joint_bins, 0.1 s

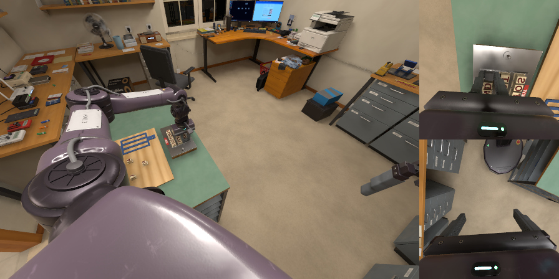R joints -17 139 44 121 -75 47 154, 387 -217 380, 0 0 -100, 0 100 0, 110. L joints 72 70 -89 82 -73 -4 165, 460 453 48, 0 0 -100, -89 46 0, 24. Torso joints 835. Base. Head 35 50. Camera 118 46 662, 52 37 -77, 57 -82 0

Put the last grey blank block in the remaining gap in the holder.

128 128 128 128 128 128 128 255 128 128 128 128 128 128 128 76 128 128 128 128 128 128
